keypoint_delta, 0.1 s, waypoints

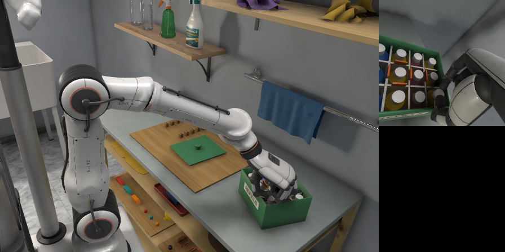R 287 682 743, 4 100 -3, 97 -4 -25, 6, tips 25 47 155, 26 84 158, 9 64 89, -15 61 80, -31 59 72. Base. Camera 787, 2 50 87, 100 -4 0

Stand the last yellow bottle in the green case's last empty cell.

R500500501504500499495501501t500499500i500501500m500500500r500500500l501499501 B500499500
